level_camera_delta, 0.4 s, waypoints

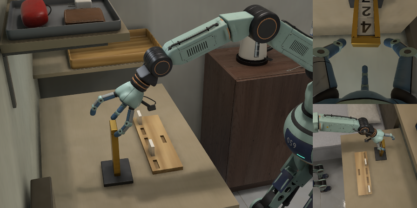R -159 688 1127, -64 76 -12, -21 -32 -93, 99, tips 0 -58 147, 51 29 147, -50 29 147. Camera 1729, 0 49 87, 100 1 0

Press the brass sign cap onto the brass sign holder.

R532462506500500500499t500499500i500500500m500500500
